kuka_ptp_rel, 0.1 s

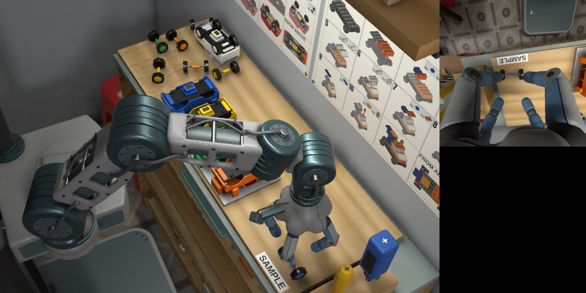R joints 103 -78 33 76 -1 71 -67, 434 -357 134, 0 0 -100, 75 67 0, 63, tips 0 -41 157, 41 0 157, 0 41 157, -41 0 157. Torso joints 544. Base. Camera 51 -813 1135, 26 57 -78, 91 -42 0

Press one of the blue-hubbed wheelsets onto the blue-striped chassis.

PTP_REL {A1 -0.02, A2 -0.10, A3 1.06, A4 0.76, A5 0.24, A6 -1.57, A7 -0.73}
GRIP(63.2)
